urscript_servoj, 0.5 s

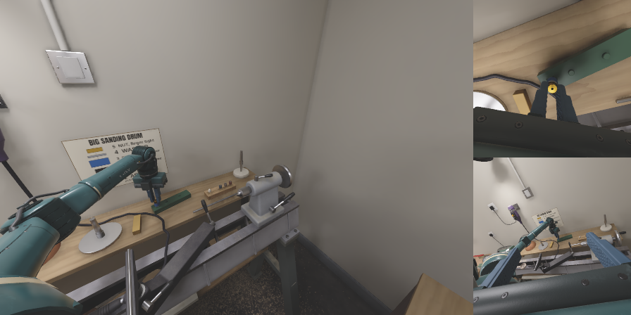R joints 78 43 1 120 -70 88 28, 312 -167 543, 38 90 -20, 89 -41 -18, 110. L joints 60 56 -48 59 -113 96 16, 512 522 62, -1 1 -100, 34 -94 -2, 15. Torso joints 502. Base. Head 18 26. Camera 116 28 512, 86 28 -43, 31 -95 0
servoj([1.3651, 0.7425, 0.0205, 2.0886, -1.2243, 1.5422, 0.4915]) # right
rq_move(0) # right
servoj([1.0526, 0.9826, -0.8339, 1.0337, -1.9754, 1.6789, 0.2768]) # left
rq_move(220) # left
set_torso([0.502])
set_base([0.000, 0.000, 0.0000])
set_head([0.3173, 0.4478])

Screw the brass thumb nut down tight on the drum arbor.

servoj([1.3664, 0.7419, 0.0188, 2.0881, -1.2251, 1.5420, 0.4917]) # right
servoj([1.0945, 1.0021, -0.9271, 1.0353, -1.9224, 1.6481, -0.7920]) # left
rq_move(229) # left
set_base([0.000, 0.000, 0.0002])
